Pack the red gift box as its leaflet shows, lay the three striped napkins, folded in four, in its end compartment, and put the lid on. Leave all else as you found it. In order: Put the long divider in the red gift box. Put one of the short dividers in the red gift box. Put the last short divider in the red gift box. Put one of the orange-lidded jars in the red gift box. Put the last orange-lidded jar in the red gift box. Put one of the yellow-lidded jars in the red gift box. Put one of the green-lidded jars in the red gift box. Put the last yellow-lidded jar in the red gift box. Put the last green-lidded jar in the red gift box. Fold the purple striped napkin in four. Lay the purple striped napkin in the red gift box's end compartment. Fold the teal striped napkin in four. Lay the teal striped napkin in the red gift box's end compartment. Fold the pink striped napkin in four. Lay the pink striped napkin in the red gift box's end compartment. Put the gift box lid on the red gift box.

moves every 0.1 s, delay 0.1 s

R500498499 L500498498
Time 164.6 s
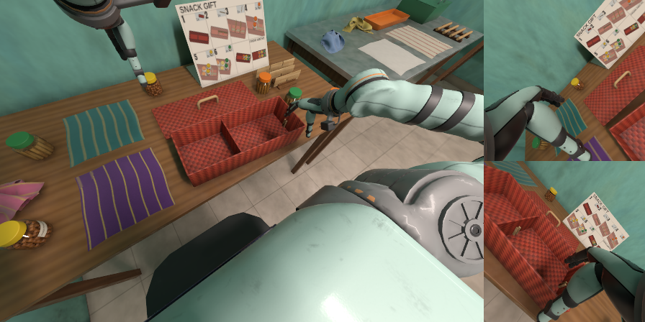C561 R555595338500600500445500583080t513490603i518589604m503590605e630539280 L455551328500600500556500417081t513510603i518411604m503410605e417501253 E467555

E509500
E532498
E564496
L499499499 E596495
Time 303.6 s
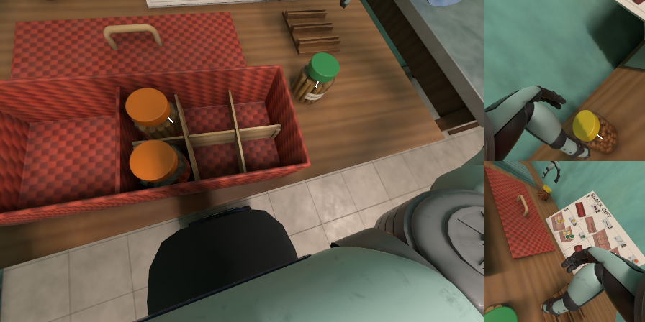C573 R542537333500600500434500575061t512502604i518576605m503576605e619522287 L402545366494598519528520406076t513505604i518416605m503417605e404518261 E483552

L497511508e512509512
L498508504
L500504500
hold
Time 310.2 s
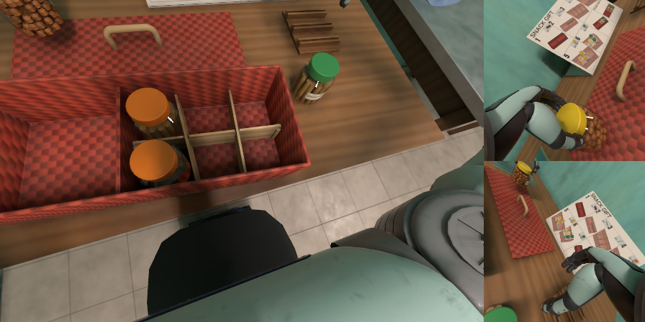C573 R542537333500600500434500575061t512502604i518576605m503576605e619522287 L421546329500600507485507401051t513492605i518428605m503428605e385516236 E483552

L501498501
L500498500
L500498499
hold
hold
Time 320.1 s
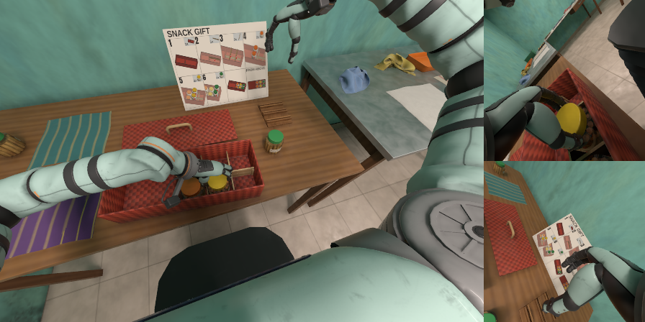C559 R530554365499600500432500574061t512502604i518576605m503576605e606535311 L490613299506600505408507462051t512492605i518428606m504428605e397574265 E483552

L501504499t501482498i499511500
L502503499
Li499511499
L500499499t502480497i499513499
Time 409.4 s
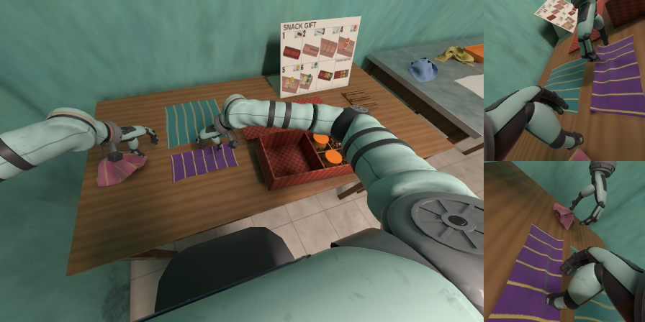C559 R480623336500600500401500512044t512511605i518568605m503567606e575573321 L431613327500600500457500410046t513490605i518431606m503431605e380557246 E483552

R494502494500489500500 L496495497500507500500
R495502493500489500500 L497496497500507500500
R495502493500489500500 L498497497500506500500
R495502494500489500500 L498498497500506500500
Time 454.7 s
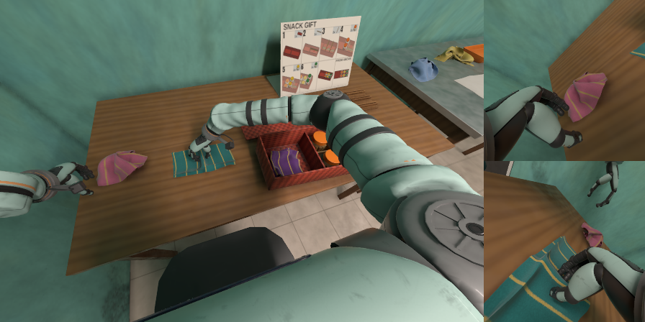C559 R471633332500600500405500470019t512523605i518555606m503553605e560566325 L402610293500600500546500411040t513487605i518434606m504435605e373537216 E483552

Rt500506499i500493499m500495500
Rt500506499i500492499m500495500
Rt500506500i500493500m500495500
Ri500494500m500495500
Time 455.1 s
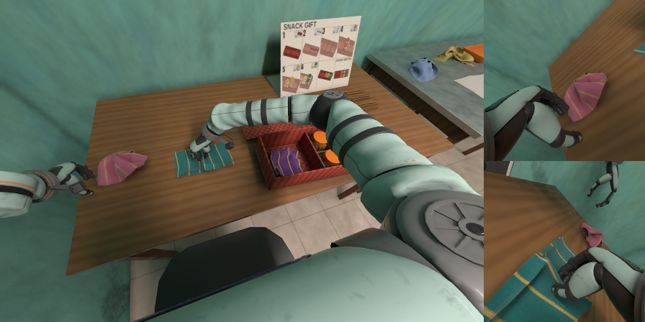C559 R471633332500600500405500470006t512528604i518547606m503547605e560566325 L402610293500600500546500411040t513487605i518434606m504435605e373537216 E483552

Rt500506500i500499499m500494500
Rt500503499i500500499m500494500
Rt500505499i500498499m500498499
Rt501510497i499492497m501498498
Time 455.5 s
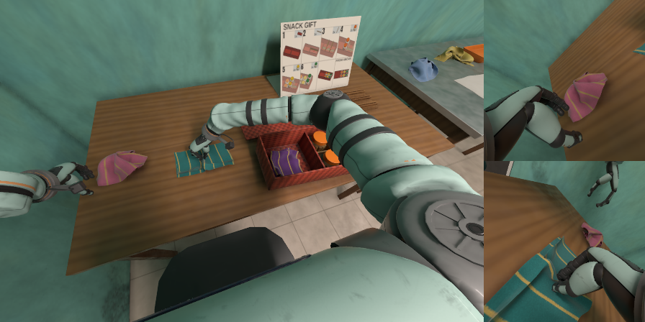C559 R471633332500600500405500470000t512530606i518544606m503542606e560566325 L402610293500600500546500411040t513487605i518434606m504435605e373537216 E483552

Rt501516495i499489496m501497498
Rt502519493i499488495m501495497
hold
hold
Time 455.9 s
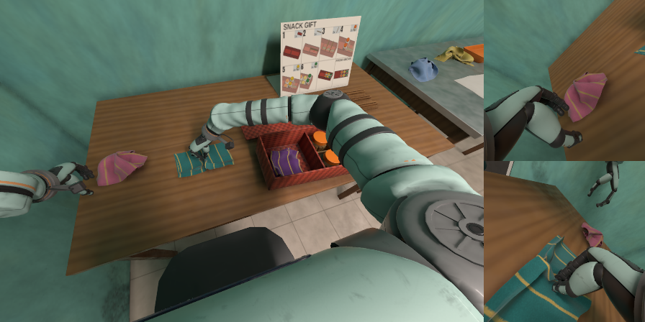C559 R471633332500600500405500470000t512530605i520541605m504542605e560566325 L402610293500600500546500411040t513487605i518434606m504435605e373537216 E483552

Ri495492496
hold
R501500499
R501497499t502518494
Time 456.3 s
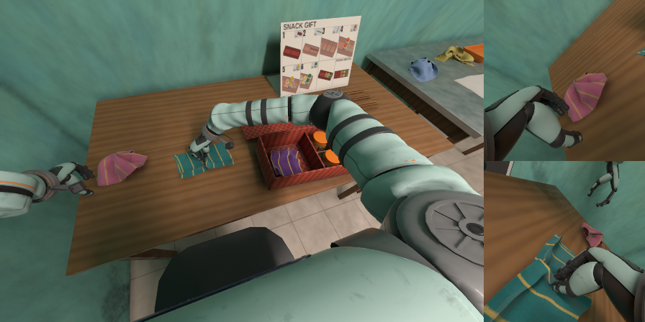C559 R471633332500600500405500470000t512531605i520540605m504543605e560566325 L402610293500600500546500411040t513487605i518434606m504435605e373537216 E483552

R501493500i496490496
R501490499
R501488499
R502486499
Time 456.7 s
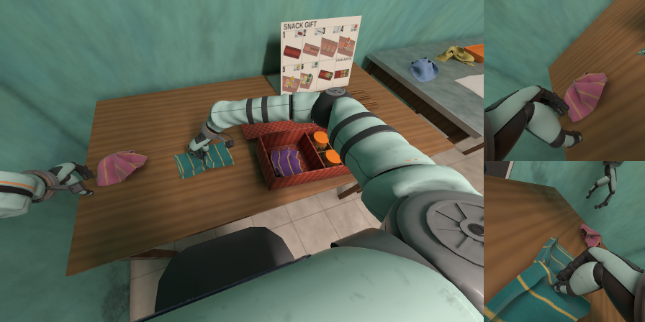C559 R471630332500600500405500470000t510531605i516541605m504543606e561564325 L402610293500600500546500411040t513487605i518434606m504435605e373537215 E483552

R501484499
R501484499
R501483500
R501482500
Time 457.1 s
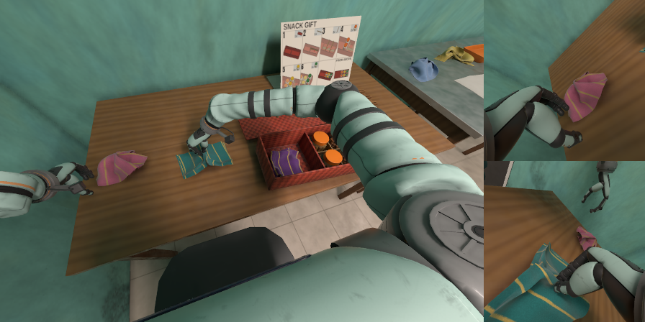C559 R472624332500600500405500470000t510531605i516541605m504543606e562561326 L402610293500600500546500411040t513487605i518434606m504435605e373537215 E483552

R501483499
R501483499
R501482499
R501483499
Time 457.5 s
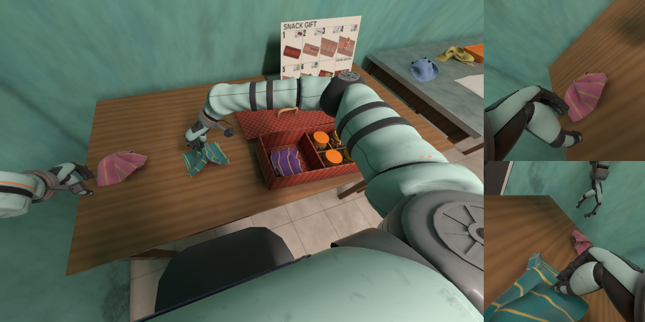C559 R471617332500600500405500470000t510531605i516541605m504543606e563556327 L402610293500600500546500411040t513487605i518434606m504435605e373537215 E483552

R501483499e500489501
R501482499e500488501
R502483499e500491501
R502483499e499492501
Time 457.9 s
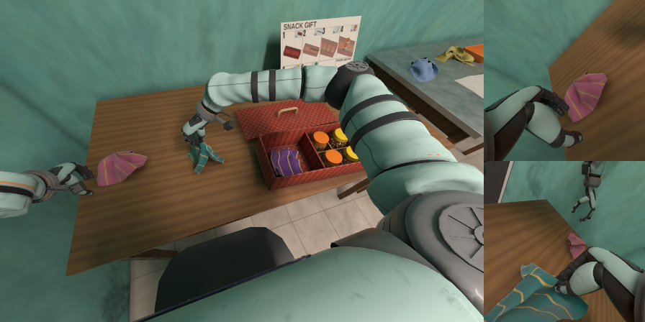C559 R471609332500600500405500470000t510531605i516541605m504543606e563551327 L402610293500600500546500411040t513487605i518434606m504435605e373537215 E483552

R501483499e500492500
R501484499e500493500
R501486499e500494500
R501488499
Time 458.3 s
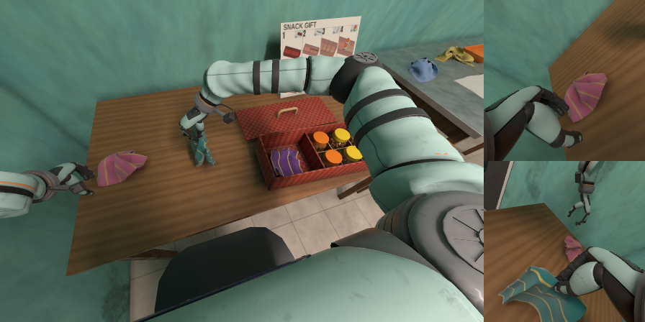C559 R472603332500600500405500470000t510531605i516541605m504543606e564547328 L402610293500600500546500411040t513487605i518434606m504435605e373537215 E483552

R501489500
R501491500
R502493499
R502496499
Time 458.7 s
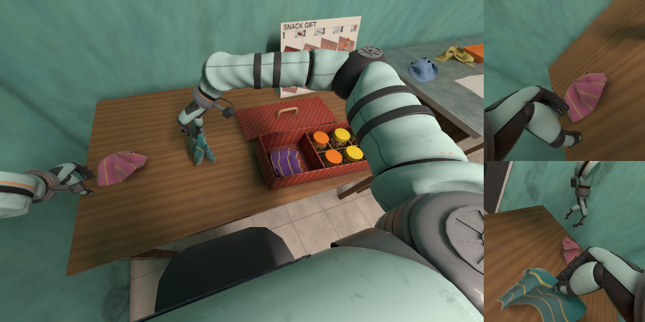C559 R471599332500600500405500470000t510531605i516541605m504543606e564545328 L402610293500600500546500411040t513487605i518434606m504435605e373537215 E483552

hold
hold
R501499499
hold
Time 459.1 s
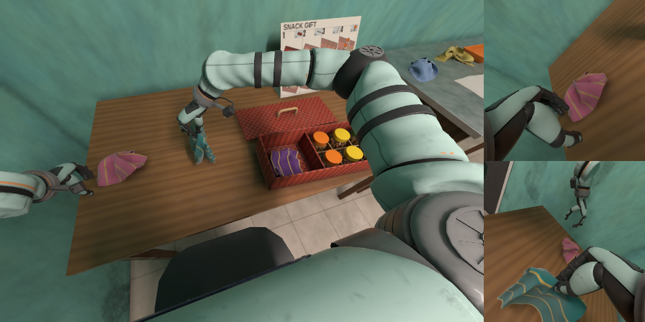C559 R472599332500600500405500470000t510531605i516541605m504543606e564545328 L402610293500600500546500411040t513487605i518434606m504435605e373537215 E483552

R502499499
hold
hold
hold
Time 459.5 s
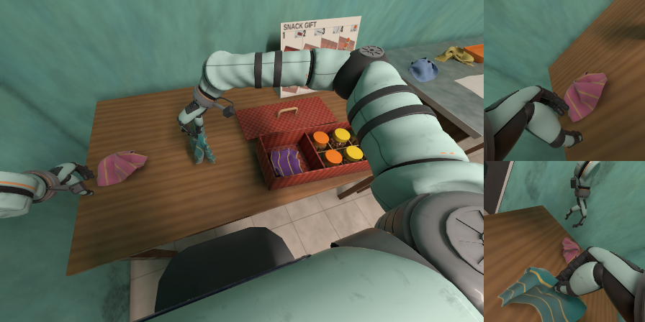C559 R472599332500600500405500470000t510531605i516541605m504543606e564545328 L402610293500600500546500411040t513487605i518434606m504435605e373537215 E483552

hold
hold
hold
hold
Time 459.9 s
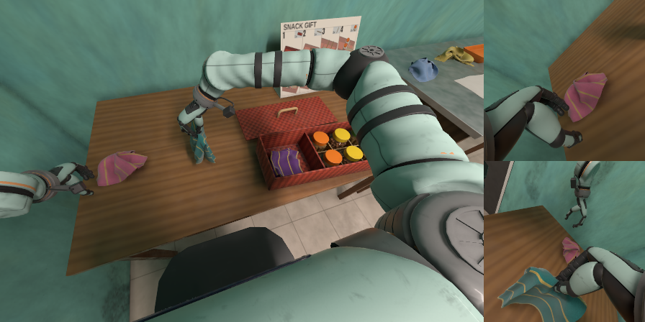C559 R472599332500600500405500470000t510531605i516541605m504543606e564545328 L402610293500600500546500411040t513487605i518434606m504435605e373537215 E483552

hold
hold
hold
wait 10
R505496499
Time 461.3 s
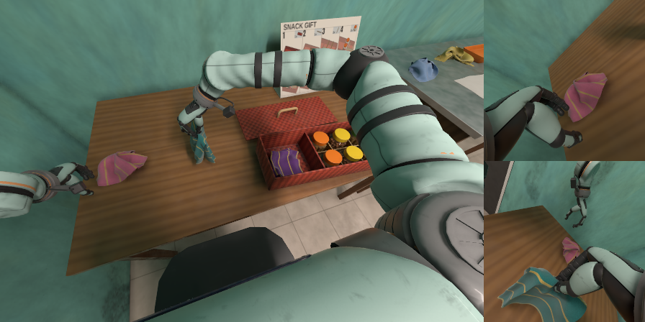C559 R472599332500600500405500470000t510531605i516541605m504543606e564545328 L402610293500600500546500411040t513487605i518434606m504435605e373537215 E483552

R508492498
R510489498
R512488498
R513486497500501500500
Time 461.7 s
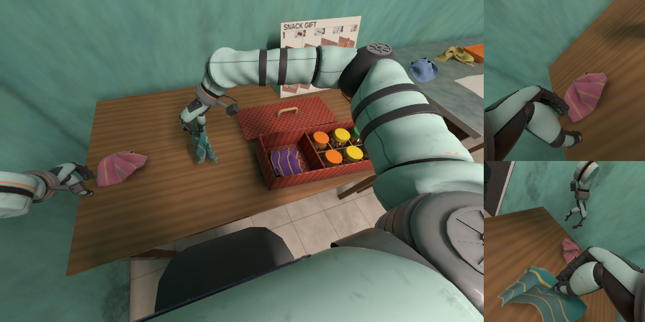C559 R474596332500600500405500470000t510531605i516541605m504543606e567543327 L402610293500600500546500411040t513487605i518434606m504435605e373537215 E483552

R514484497
R515484497499501500500
R517483497
R519481497
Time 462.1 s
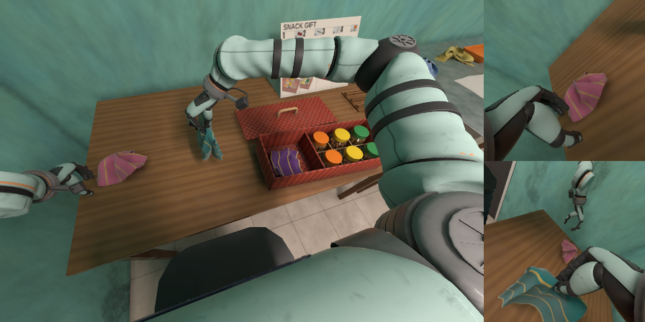C559 R480590331500600500404500471000t510531605i516541605m504543606e573539326 L402610293500600500546500411040t513487605i518434606m504435605e373537215 E483552

R520480496500501500500
R521481495
R523483494500501500500
R526487494e523490490
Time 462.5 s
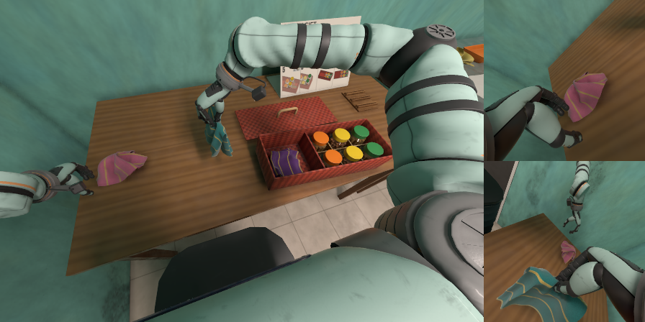C559 R489582329500600500404500473000t510531605i516541605m504543606e582534324 L402610293500600500546500411040t513487605i518434606m504435605e373537215 E483552

R527490494499501500500
R527493493499502499500
R528496492
R528497492500501500500
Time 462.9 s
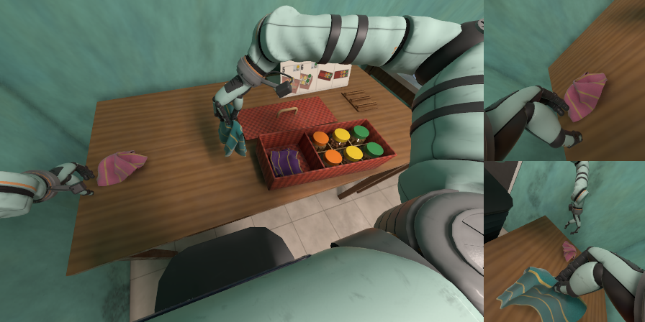C559 R500578327500600500403500475000t510531605i516541605m504543606e593531319 L402610293500600500546500411040t513487605i518434606m504435605e373537215 E483552

R528496493500502500500
R528496493
R528496492499501500500
R528496493499501500500
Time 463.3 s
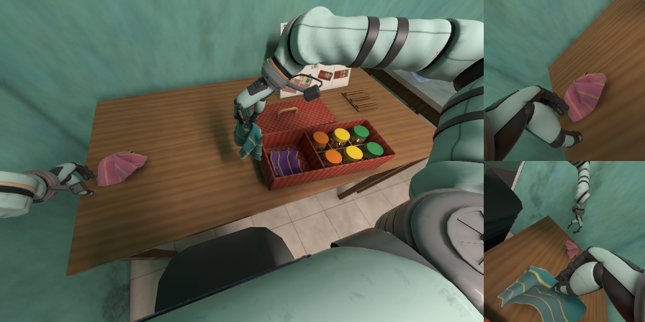C559 R512577324499600500403500477000t509531605i516541605m504543606e605530311 L402610293500600500546500411040t513487605i518434606m504435605e373537215 E483552

R528497494500501499500
R528497495500501499500
R528498498
R528499501
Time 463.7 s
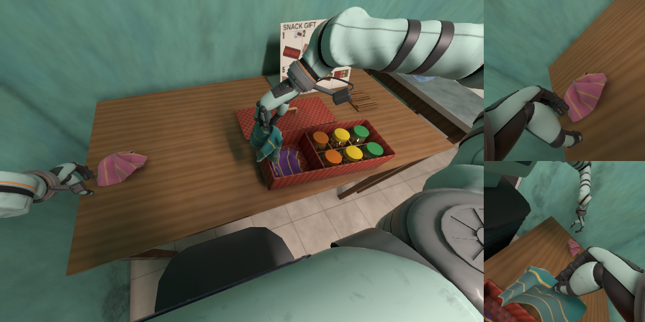C559 R525576322500600500402500479000t509531605i516541605m504543606e615528302 L402610293500600500546500411040t513487605i518434606m504435605e373538216 E483552

R528499503
R528499505500501500500
R528499506
R528500505
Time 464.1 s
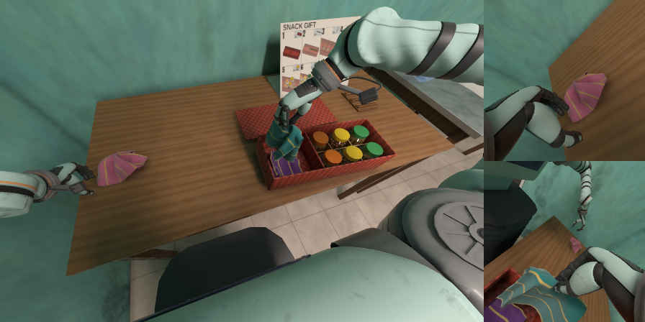C559 R537576324499600500402499480000t509531605i516541605m504543606e621526292 L402610294500600500546500411040t513487605i518434606m504435605e373538216 E483552

R527500505
R527500505
R527501505
R526505505
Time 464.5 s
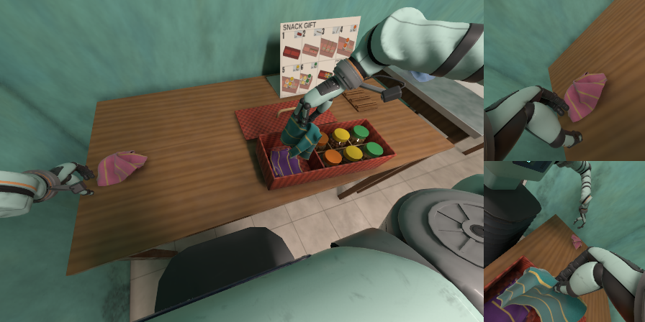C559 R550577327499600500402499480000t509531605i516541605m504543606e625525285 L402610294500600500546500411040t513487605i518434606m504435605e373538216 E483552

R524511505
R519517504500500499500
R513521502
R510521501
